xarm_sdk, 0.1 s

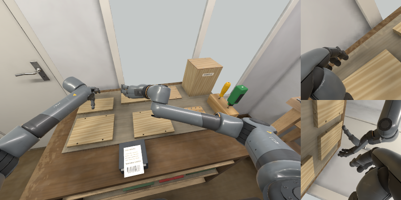R 638 10 188, 91 5 -42, -5 100 1, 96, tips 17 -13 122, 29 106 123, 6 107 125, -18 107 121. L 718 278 72, 1 -1 -100, -100 -4 -1, 96, tips 16 29 113, 31 -121 113, 6 -123 115, -20 -123 110. Base. Head -8 43. Camera 133 -11 575, 73 -10 -68, -14 -99 0
right.set_servo_cartesian([637.5, 10.4, 187.7, 179.2, 65.2, -178.0])
right.set_gripper_position(850)
right.move_thumb(17.0, -12.7, 121.9)
right.move_index(29.1, 106.0, 123.5)
right.move_middle(5.6, 107.0, 124.6)
right.move_ring(-18.0, 106.8, 121.1)
left.set_servo_cartesian([718.3, 277.8, 72.0, -179.7, -0.3, -87.8])
left.set_gripper_position(850)
left.move_thumb(16.2, 29.4, 113.2)
left.move_index(30.8, -121.4, 113.2)
left.move_middle(5.6, -122.5, 114.6)
left.move_ring(-19.6, -122.6, 110.5)
base.move(0.0, 0.0, 0.0)
head.move(-7.8, 42.9)

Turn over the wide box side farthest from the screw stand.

right.set_servo_cartesian([603.6, 62.7, 163.9, 163.6, 41.4, -194.3])
right.move_thumb(16.8, -12.7, 121.9)
right.move_index(29.1, 105.9, 123.5)
left.set_servo_cartesian([718.2, 277.7, 72.2, -179.7, -0.4, -87.8])
left.move_thumb(16.4, 29.4, 113.3)
left.move_index(30.6, -121.6, 113.1)
left.move_middle(5.6, -121.9, 114.8)
left.move_ring(-19.0, -121.9, 111.2)
